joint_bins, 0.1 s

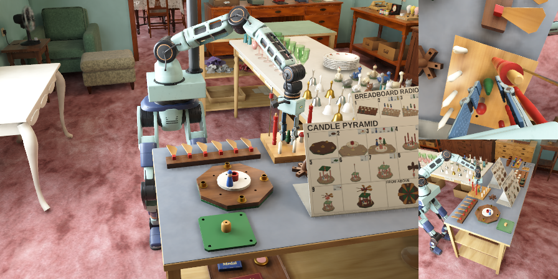R joints -73 64 -42 74 45 59 84, 426 462 57, 0 0 -100, -86 -51 0, 42. Torso joints 357. Base. Camera 1815 -101 794, -88 14 -45, 17 99 -2

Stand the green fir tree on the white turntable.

128 128 128 128 128 128 130 31 128 128 128 128
